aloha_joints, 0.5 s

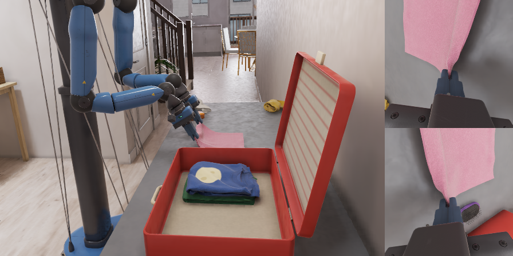R joints -26 -17 112 -13 -69 -63, 417 -106 73, 50 0 -87, 87 0 50, 5. L joints -28 -16 112 -14 -70 -60, 417 94 73, 50 0 -87, -87 0 -50, 5. Torso joints 766. Base. Camera 580 -1453 574, -12 94 -32, 99 11 -4
[-0.493, -0.276, 1.949, -0.252, -1.213, -1.045, 0.05, -0.449, -0.290, 1.959, -0.230, -1.203, -1.094, 0.05, 0.766, 0.000, 0.000, 0.000]

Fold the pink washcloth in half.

[-0.378, -0.081, 1.918, -0.127, -1.509, -1.207, 0.04, -0.360, -0.087, 1.927, -0.123, -1.514, -1.223, 0.04, 0.766, 0.000, 0.000, 0.000]
